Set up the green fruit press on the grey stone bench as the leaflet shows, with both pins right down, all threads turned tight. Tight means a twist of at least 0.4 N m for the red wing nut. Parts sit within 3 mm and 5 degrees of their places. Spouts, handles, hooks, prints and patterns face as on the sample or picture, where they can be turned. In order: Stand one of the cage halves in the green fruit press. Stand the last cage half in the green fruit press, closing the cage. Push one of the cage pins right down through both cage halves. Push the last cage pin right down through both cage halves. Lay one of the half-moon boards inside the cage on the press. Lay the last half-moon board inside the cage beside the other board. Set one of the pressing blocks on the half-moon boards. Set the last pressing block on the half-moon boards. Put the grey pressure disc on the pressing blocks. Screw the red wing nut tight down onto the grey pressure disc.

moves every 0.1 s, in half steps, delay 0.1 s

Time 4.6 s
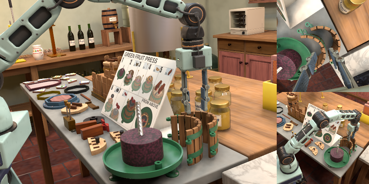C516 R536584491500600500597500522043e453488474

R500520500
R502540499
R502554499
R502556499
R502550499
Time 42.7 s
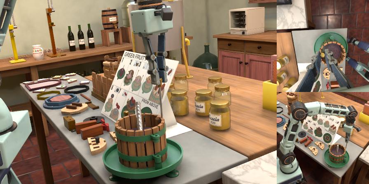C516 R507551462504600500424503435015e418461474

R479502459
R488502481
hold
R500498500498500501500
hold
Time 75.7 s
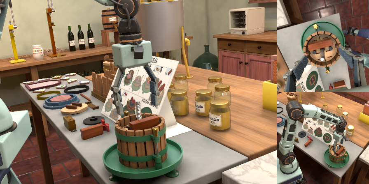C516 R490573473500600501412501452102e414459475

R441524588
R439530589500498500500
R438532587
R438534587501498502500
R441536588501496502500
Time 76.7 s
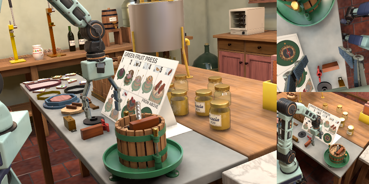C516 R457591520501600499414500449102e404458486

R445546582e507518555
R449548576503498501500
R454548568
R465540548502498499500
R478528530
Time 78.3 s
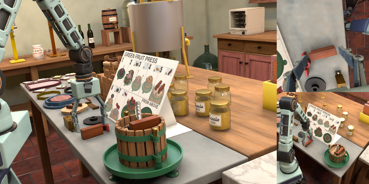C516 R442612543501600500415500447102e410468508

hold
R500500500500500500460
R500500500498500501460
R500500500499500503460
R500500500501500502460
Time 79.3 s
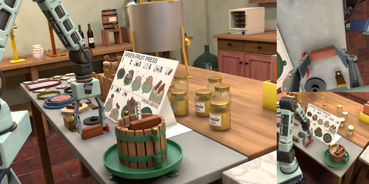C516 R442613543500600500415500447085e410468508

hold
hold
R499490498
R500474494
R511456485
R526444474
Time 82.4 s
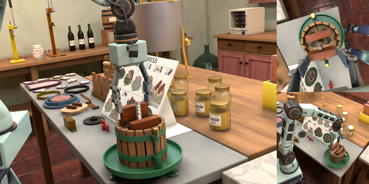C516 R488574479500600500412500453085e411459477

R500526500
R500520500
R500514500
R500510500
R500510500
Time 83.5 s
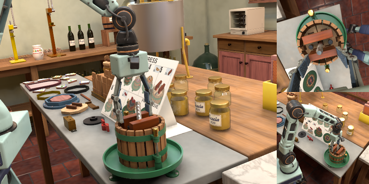C516 R488581478500600500412500453085e415460479

hold
hold
hold
R500490500
R500472500
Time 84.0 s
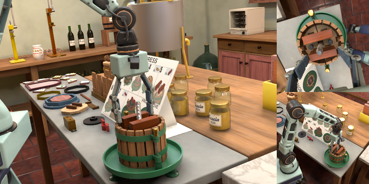C516 R488581478500600500412500453096e415460479

R499464503
R497470508
R490480523500498500460
R480488542500498500460
R469496564500498500460
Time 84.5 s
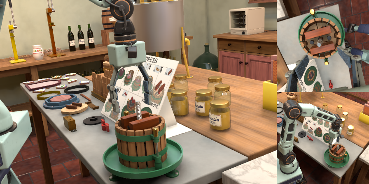C516 R486573482500600500412500452093e411459478

R462502582500498500466
R455506593
R454510596500498500500
R452514597501496502500
R454516596
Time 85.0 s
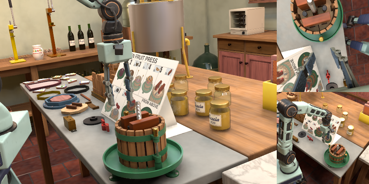C516 R475575505501600499413500451054e405457481

R454520596500498500500
R455522593500496500500
R455524593
R455526593503498501500
R455528593
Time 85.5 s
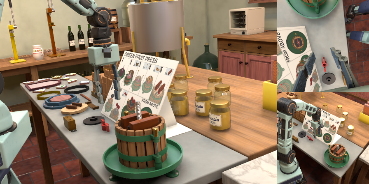C516 R463581531500600499414500448054e405459489

R457530592502496499500
R457534592
R458536590
R456540589503498501500
R458544588503496501500
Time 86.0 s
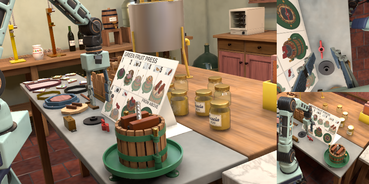C516 R451590556501600499415500447054e407464502

R461550585
R461554585500498500500
R464554577500496500500
R467554569
R475546555
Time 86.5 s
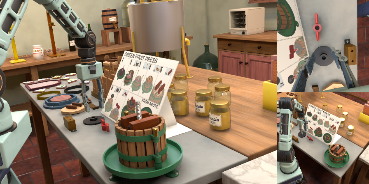C516 R441604579500600498417499444054e408475520

R481536540
R491520521
R497508508
hold
hold
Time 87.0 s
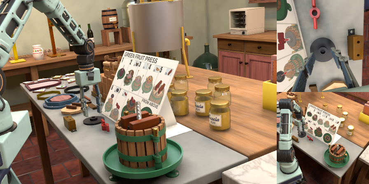C516 R437611586500600499417500444054e408481528

hold
R502512499
R500524500
R500528500500498500500
R500522500
R499512498
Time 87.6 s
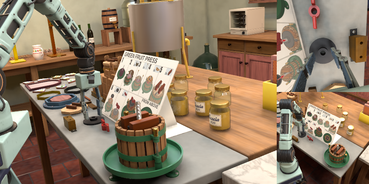C516 R437615586500600499418500443054e409483530

R500504500
hold
R500500500500500500460
R500500500500500500460
R500500500500500500460
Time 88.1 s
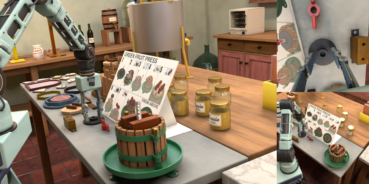C516 R437617586500600499418500443053e409484530

R500500500500500500460
R500500500500500500463
hold
hold
hold
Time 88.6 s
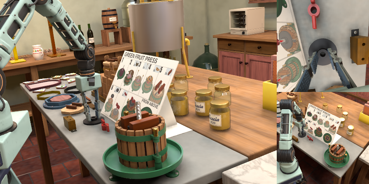C516 R437617586500600499418500443033e409484530

hold
hold
R501480497
R503460492
R514442475
R523434454500502500500
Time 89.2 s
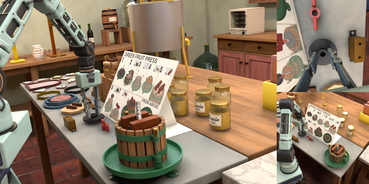C516 R438611585500600499418500443033e408482528

R531430438
R535430426
R537434421
R537438421
R539440420
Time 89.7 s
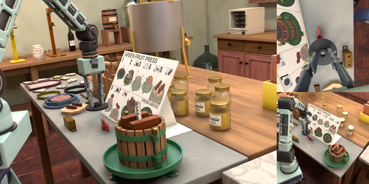C516 R447593567500600500417500444033e407469512

R539442420
R539446415500502500500
R541448415
R541448415
R541450415
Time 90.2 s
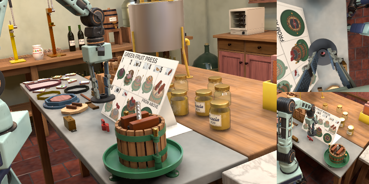C516 R458579544500600501417501445033e404460494

R542454412
R542456412498502501500
R544456411
R542460412
R544464409
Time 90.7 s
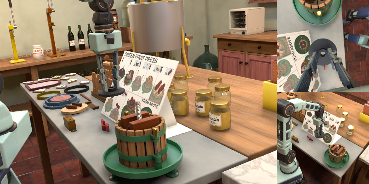C516 R469567520500600500416500445033e400457482

R544466409
R545470407
R547474406499502498500
R546480404
R547488406
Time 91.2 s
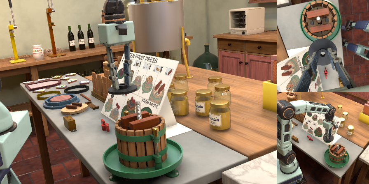C516 R481559494500600501416500446033e400456476

R544498411498502501500
R537502421
R528504439
R519504460
R509502484
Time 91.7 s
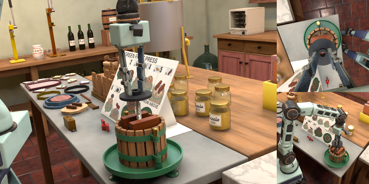C516 R491559473499600500415499447033e408458475

hold
hold
hold
R500498500
R500500500
R500504500
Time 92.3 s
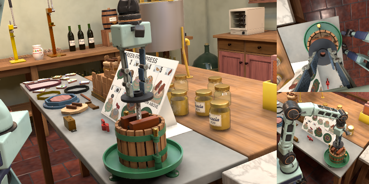C516 R491560472500600500416499447033e409458475

R500510500
R500512500
R498514501
R498518501
R500524500
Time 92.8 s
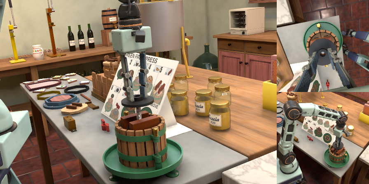C516 R491564472499600500415499447033e410458475

R500530500
R499532498
R499530498
R500524500
R498516501
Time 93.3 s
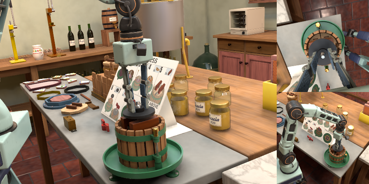C516 R491572472499600500416499446033e414460476

R500508500
R500504500
hold
hold
R500502500500500500517
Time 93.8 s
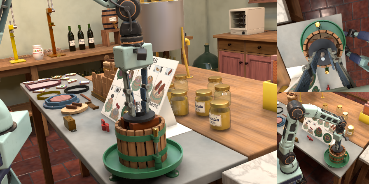C516 R491574472500600500415499447033e415460477

hold
hold
hold
R498496501
R498480501
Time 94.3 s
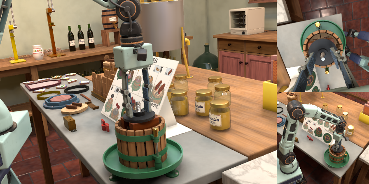C516 R491575472500600500415499447050e415460477

R500460500
R499444498
R498442501
R497458508
R493482516
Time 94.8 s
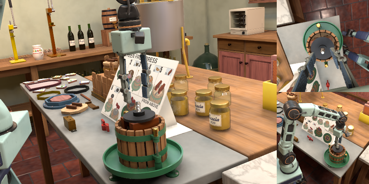C516 R491563472500600500415500447050e410458475

R486506536500502500500
R477522555500504500500
R467534574500504500500
R462542584500504500500
R459546587500506500500
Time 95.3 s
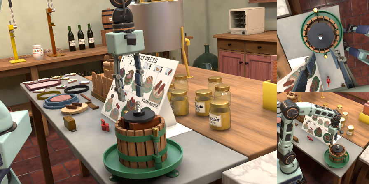C516 R485567486500600500414500449050e407457477

R461548587500506500500
R461548587502506499500
R460548589503504501500e504506537
R459548587503504501500
R462550588500506500500
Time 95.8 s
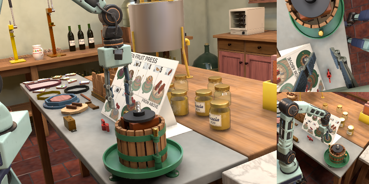C516 R475580510500600500412500453050e407458484

R461550587500506500500
R461550587502506499500
R460550589502506499500
R461548587
R461546587502504499500
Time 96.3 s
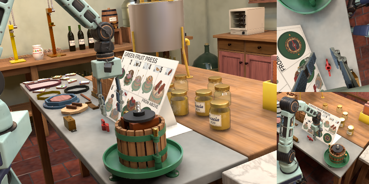C516 R464594534500600499409500458050e410463497

R461546587502506499500
R464544583502506499500
R468540575501504502500
R475528557501504502500
R483518537
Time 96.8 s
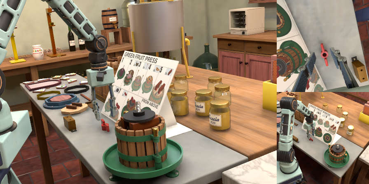C516 R455606556500600499407500462050e411471513

R491508516
R498502505502500499500
hold
hold
R499512498
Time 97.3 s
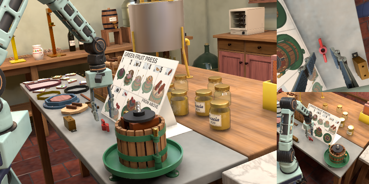C516 R453607560500600499407500463050e411473516

R500526500
R500536500
R500538500
R499534498
R500524500
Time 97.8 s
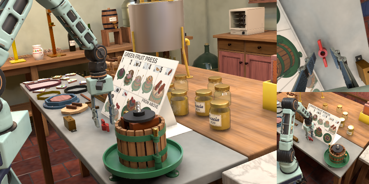C516 R453615559500600499407500463050e413476520

hold
R500502500
R502500499500500500460
R500500500500500500460
R500500500500500500460
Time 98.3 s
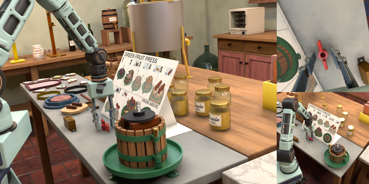C516 R453617559500600499407500463047e414478521

R500500500500500500460
R500500500500500500469
hold
hold
hold
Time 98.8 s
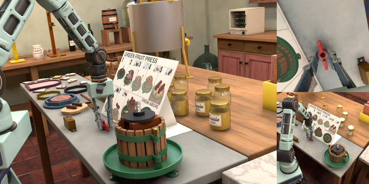C516 R453617559500600499407500463030e414478521

hold
hold
R502484499
R502468495
R508456482
R515448466
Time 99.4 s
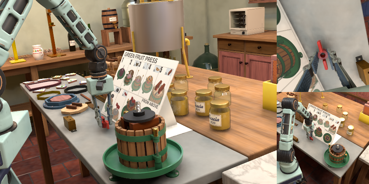C516 R453613559500600499407500463030e413476519

R523438450500502500500
R529430437
R530428430500502500500
R533430426
R533432426498502501500
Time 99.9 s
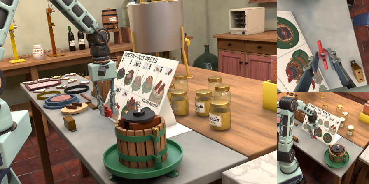C516 R460596543501600500406501465030e410466505

R532432425498502501500
R534436424500502500500
R535438421500502500500
R535440421498502501500
R535440421498502501500
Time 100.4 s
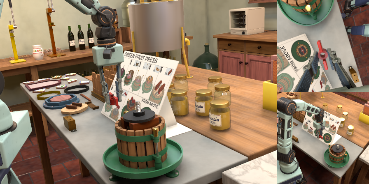C516 R469578522500600500406500466030e405459489

R536444419
R538448416499502498500
R541452413499504498500
R541458413
R542464410498502501500
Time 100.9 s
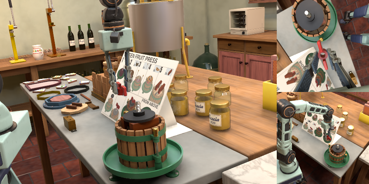C516 R480564499500600500405501468030e401456480

R540472411
R539484413498502501500
R536496419
R528504439
R517508461499502498500
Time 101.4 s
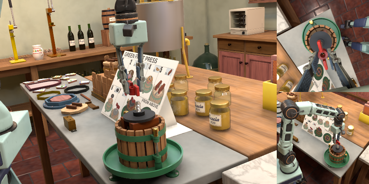C516 R490559476499600500405499470030e407457477

R509504484
hold
hold
hold
R498504501
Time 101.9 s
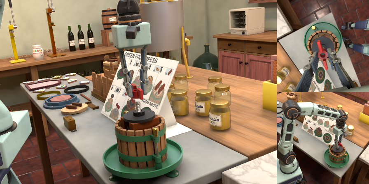C516 R492560472500600500404500470030e409458477

R500510500
R500514500
R500516500
R500516500
R500516500
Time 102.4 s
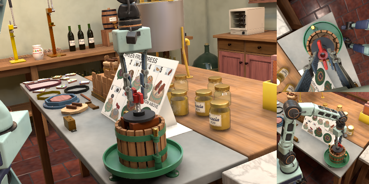C516 R491564472500600500404500470030e410458477

R500514500
R500512500
R500510500
R500510500
R500508500
